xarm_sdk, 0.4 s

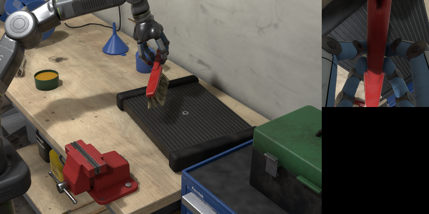R 630 -88 186, 22 -20 -95, 4 -98 21, 24, tips 0 -21 145, 19 4 145, 2 19 145, -19 -4 145. Camera -291 -1446 968, 49 71 -51, 82 -57 -1
arm.set_servo_cartesian([630.4, -87.6, 186.3, 167.4, -12.1, 5.0])
arm.set_gripper_position(137)
arm.move_thumb(0.0, -21.0, 144.6)
arm.move_index(18.5, 4.4, 144.5)
arm.move_middle(2.4, 19.1, 145.1)
arm.move_ring(-19.0, -3.8, 145.1)

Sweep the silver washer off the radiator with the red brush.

arm.set_servo_cartesian([691.3, -93.4, 157.2, 163.6, -12.5, 33.2])
arm.set_gripper_position(52)
arm.move_thumb(1.0, -2.0, 133.6)
arm.move_index(-7.4, -15.7, 127.5)
arm.move_middle(-15.6, -8.8, 125.1)
arm.move_ring(8.3, 15.4, 126.0)
